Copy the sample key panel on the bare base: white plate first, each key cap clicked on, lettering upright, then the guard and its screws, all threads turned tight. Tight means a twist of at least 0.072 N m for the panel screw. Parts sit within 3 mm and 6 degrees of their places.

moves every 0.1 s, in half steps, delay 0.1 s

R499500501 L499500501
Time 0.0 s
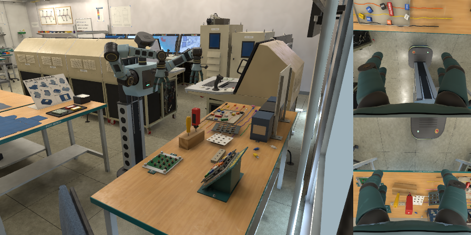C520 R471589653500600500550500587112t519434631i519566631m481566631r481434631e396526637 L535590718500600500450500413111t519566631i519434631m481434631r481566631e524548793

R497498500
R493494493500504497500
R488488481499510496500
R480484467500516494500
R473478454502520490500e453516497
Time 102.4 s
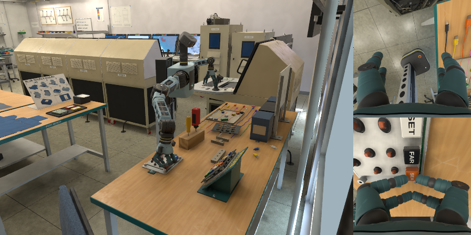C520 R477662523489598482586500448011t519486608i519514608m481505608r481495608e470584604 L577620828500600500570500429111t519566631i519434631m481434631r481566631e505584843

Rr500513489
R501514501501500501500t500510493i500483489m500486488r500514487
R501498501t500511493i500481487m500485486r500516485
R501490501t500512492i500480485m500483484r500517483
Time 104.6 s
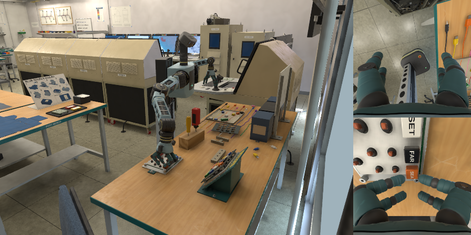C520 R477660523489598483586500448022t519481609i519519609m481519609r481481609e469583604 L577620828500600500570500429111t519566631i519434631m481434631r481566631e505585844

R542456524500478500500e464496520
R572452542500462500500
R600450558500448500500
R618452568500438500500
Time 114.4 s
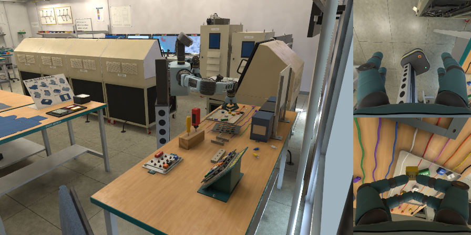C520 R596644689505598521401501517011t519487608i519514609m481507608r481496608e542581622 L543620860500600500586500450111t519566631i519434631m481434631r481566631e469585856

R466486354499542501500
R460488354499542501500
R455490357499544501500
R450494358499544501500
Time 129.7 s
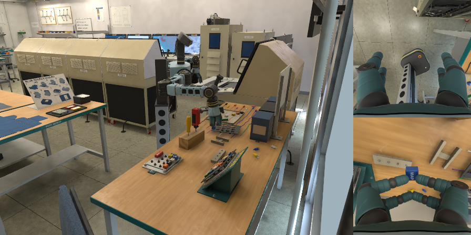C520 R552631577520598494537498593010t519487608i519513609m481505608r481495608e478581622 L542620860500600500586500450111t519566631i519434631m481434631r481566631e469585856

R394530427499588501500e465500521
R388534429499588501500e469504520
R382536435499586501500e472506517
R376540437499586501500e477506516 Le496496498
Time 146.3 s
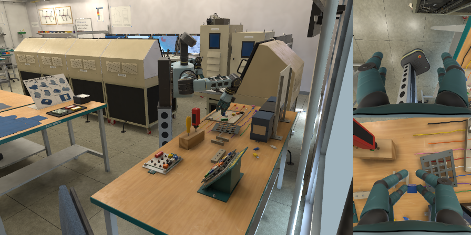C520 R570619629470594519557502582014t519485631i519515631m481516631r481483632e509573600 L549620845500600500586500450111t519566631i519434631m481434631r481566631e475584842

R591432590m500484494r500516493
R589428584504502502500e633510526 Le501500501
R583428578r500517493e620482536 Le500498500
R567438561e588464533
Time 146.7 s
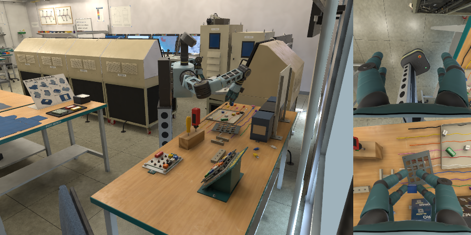C520 R586607645470593521558500582014t519485631i519515631m481516631r481484631e533579602 L549620845500600501586500450111t519566631i519434631m481434631r481566631e475584842

R548454543m500483493e561464528
R525474524501500499500e531480515
R510488510r500517493e511492506
R501496501
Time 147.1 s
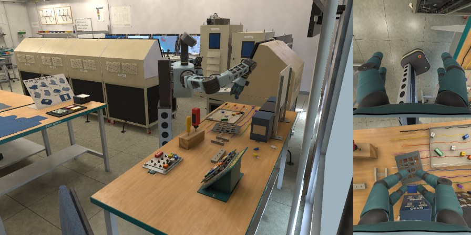C520 R594600652469593521558501582014t519485631i519515631m481516631r481484631e547573607 L549620845500600500586500450111t519566631i519434631m481434631r481566631e475584842

Rr500518493
Rm500482493
hold
Rm500482492r500518492
R496498498
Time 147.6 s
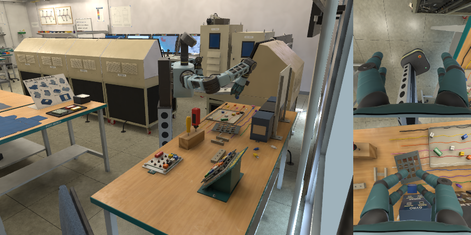C520 R595600652469593521558500582014t519485631i519515631m481516631r481484631e547573608 L549620845500600500586500450111t519566631i519434631m481434631r481566631e475584842

R493498498m500481492r500519492
hold
hold
hold
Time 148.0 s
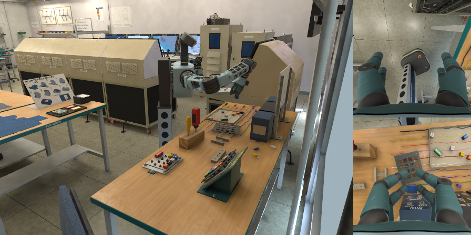C520 R594600652470593521558500582014t519485631i519515631m481516631r481484631e547573607 L549620845500600500586500450111t519566631i519434631m481434631r481566631e475584842

B500499499
Rm500480492r500520492 B496492492
B490480480
B484468467
Rm500480491r500520491 B479458456
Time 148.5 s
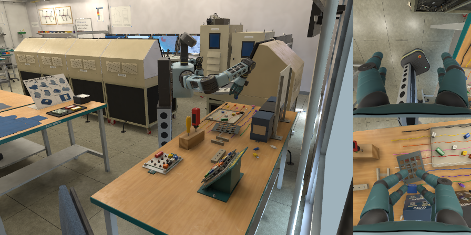C520 R591599647470593522560501580014t519485631i519515631m481516631r481484631e541573602 L551621841500600500585500447111t519566631i519434631m481434631r481566631e476585838

B475451450
Rm500479491r500521491 B474450449
B475453452
B479461459
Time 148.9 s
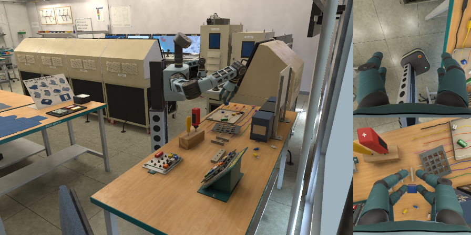C520 R566600613474593527571500571014t519485631i519515631m481516631r481484631e512573578 L555620811500600501577500436111t519566631i519434631m481434631r481566631e481585821

B486472470
B493485484
Rm500478491r500522491
hold
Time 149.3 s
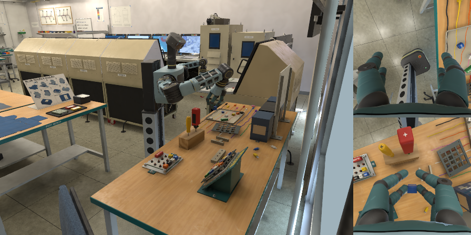C520 R548600594477593529577499564014t519485631i519515631m481516631r481484631e491573564 L555619792500600501570500429111t519566631i519434631m481434631r481566631e484584809

Rm500478490
Rr500522490
hold
hold
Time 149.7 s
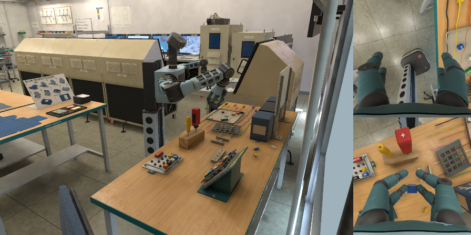C520 R549600596476593529577500564014t519485631i519515631m481516631r481484631e492573564 L556620794500600500570500429111t519566631i519434631m481434631r481566631e484584809

Rm500477490r500523490
hold
hold
Rm500477489r500523489
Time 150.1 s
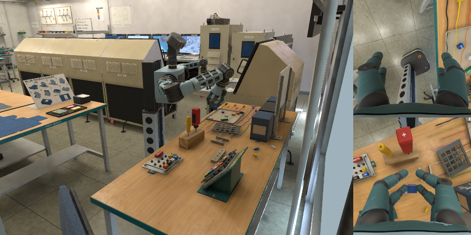C520 R549600595476593529577500564014t519485631i519515631m481516631r481484632e491573564 L556620793500600500570500429111t519566631i519434631m481434631r481566631e484584809

hold
hold
R497502497500502500500m500476489r500524489
R495516486506510503500
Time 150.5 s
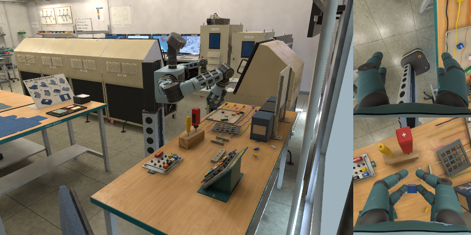C520 R549600595476593529577500564014t519485631i519515631m481516631r481484631e491573564 L556620793500600500570500429111t519566631i519434631m481434631r481566631e484584809

R491536470512520508500
R485562446521536514500
R479584427528550515500
R472596414533560515500r500524488
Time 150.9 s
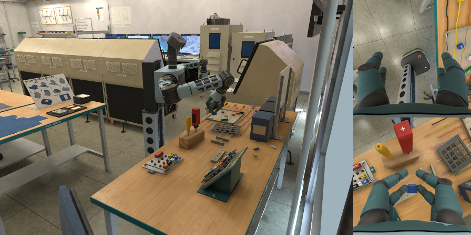C520 R548607589476588541586500551014t519485631i519515631m481516631r481484631e488576564 L556620794500600500570500429111t519566631i519434631m481434631r481566631e484584809

R467598411536566513500m500475488r500525488
R461592411538568509500
R457584415539568504500
R451576420540568499500
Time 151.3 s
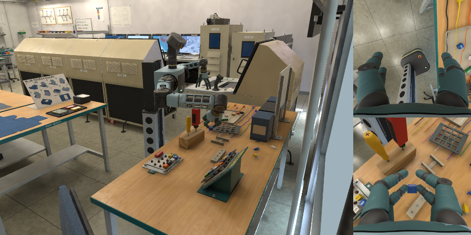C520 R543625574492573568599500512014t519485631i519515631m481516631r481484631e477580563 L556620793500600500570500429111t519566631i519434631m481434631r481566631e484584809

R448570423540570496500
R443564427539570492500
R442558431536570489500m500474488
R442552434532570484500m500474487r500526487
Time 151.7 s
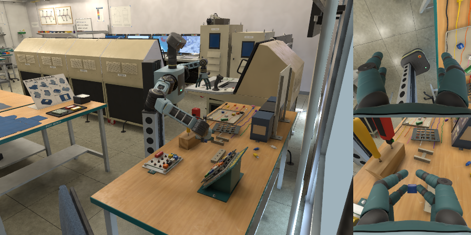C520 R533638559531550581593500464014t519485631i519515631m481516631r481484631e465581564 L556620793500600500570500429111t519566631i519434631m481434631r481566631e484584809

R443546438530568483500
R451536450523558484500
R463526463518544487500
R480514481509524492500
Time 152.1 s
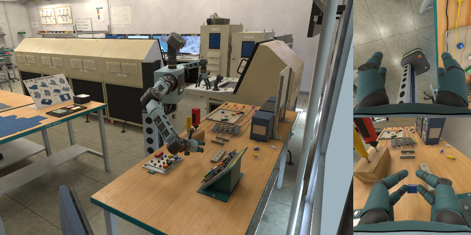C520 R525644549561534571576500435014t519485631i519515631m481516631r481484631e462582565 L556620793500600500570500429111t519566631i519434631m481434631r481566631e484584809

R492506491
Rm500473487
R501500501500500500500
hold
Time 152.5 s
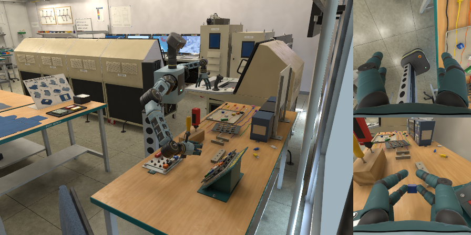C520 R524646547567531567571500429014t519485631i519515631m481516631r481484631e461582565 L556620793500600500570500429111t519566631i519434631m481434631r481566631e484584809

R500502503m500473486r500527486
R500516503
R501532501
R501546501
R503550503499502499500m500472486
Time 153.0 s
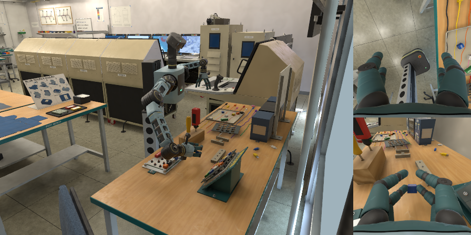C520 R524650547567531567571500429014t519485631i519515631m481516631r481484631e463584565 L556620793500600500570500429111t519566631i519434631m481434631r481566631e484584809

R503544503
R500534503
R499524501r500528486
R499520501t500494500i500506500m500477487r500522487
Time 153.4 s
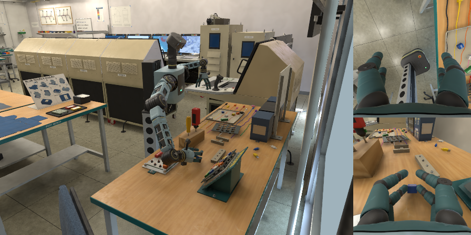C520 R524657547568530567570499429014t519485631i519515631m481516631r481484631e468589564 L556620793500600500570500429111t519566631i519434631m481434631r481566631e484584809

R500514500t500490500i500510500m500482489r500517489
R500506500m500484490r500515490
Rm500486491r500514491
Rm500487493r500513493
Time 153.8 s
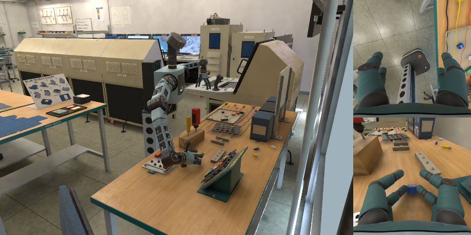C520 R524660547568531567570499429031t519476631i519523631m481516629r481483629e470591564 L556620793500600500570500429111t519566631i519434631m481434631r481566631e484584809

Rm500489494r500512494
Rm500490495r500510496
Rm500492496r500509497
Rm500493497r500507498
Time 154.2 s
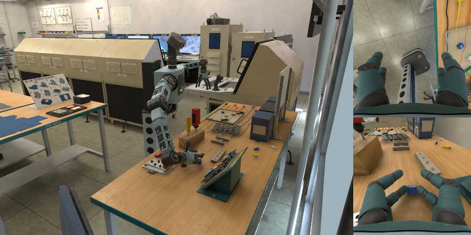C520 R524659547568531567570499429033t519475631i519525631m481517628r481483628e470591564 L556620793500600500570500429111t519566631i519434631m481434631r481566631e484584809

Rm500494499r500506499
Rm500496499r500504499
Rm500497500r500503500
Rm500499500r500502500
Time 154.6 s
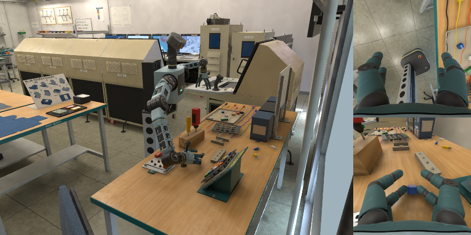C520 R524659547568531567570499429033t519475631i519525631m481517628r481483629e470591564 L556620793500600500570500429111t519566631i519434631m481434631r481566631e484584809

Rm500500501r500500501
Rm500501501r500499501
R501498501m500502501r500498501
Rm500503501r500497501
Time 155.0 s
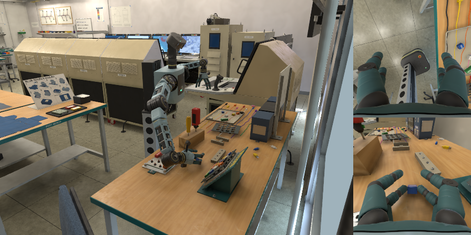C520 R524659547568531567570499429033t519475631i519525631m481519630r481481630e470591564 L556620793500600500570500429111t519566631i519434631m481434631r481566631e484584809

Rm500505501r500495501
Rm500505501r500495501
hold
hold
